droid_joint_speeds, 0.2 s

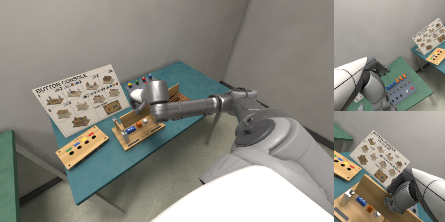R joints 29 57 -46 135 19 -79 64, 568 -227 1019, 16 -1 -99, 98 12 16, 1, tips 18 44 132, 23 62 135, 5 60 133, -11 43 71. L joints -13 88 69 123 102 -105 30, 368 531 1379, 0 0 -100, -100 0 0, 104, tips 9 10 133, 25 -112 135, 7 -113 135, -11 -113 131. Torso joints 814. Base. Head -38 47. Camera 117 -48 1512, 53 -42 -73, -62 -79 0

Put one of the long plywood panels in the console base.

[-0.03, -0.03, -0.03, -0.04, -0.06, 0.03, -0.01, 1.00, 0.000, 0.000, 0.000, 0.000, 0.000, 0.000, 0.000, 0.000, 0.000, 0.000, 0.000, 0.000, 0.00, 0.00, 0.00, 0.00, 0.00, 0.00, 0.00, 0.00, 0.000, 0.000, 0.000, 0.000, 0.000, 0.000, 0.000, 0.000, 0.000, 0.000, 0.000, 0.000, 0.000, 0.000, 0.000, 0.00, 0.00, 0.00]
